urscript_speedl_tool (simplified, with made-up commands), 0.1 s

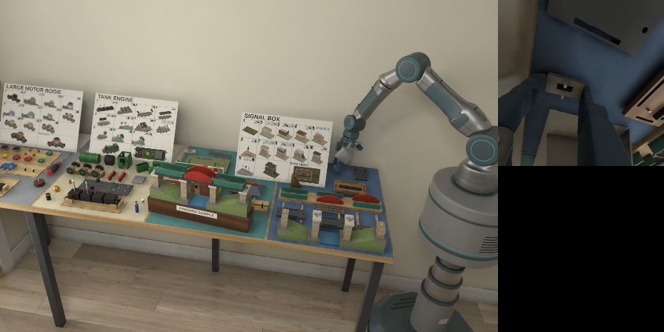R 483 1085 1799, -18 98 -7, -7 -8 -99, 56. Base. Camera 1102, 3 52 86, 100 -5 0

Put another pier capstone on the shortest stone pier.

speedl(in_tool([-0.006, 0.000, -0.028, 0.00, 0.00, 0.00]), a=5)
rq_move(123)
set_base([0.000, 0.000, 0.00])
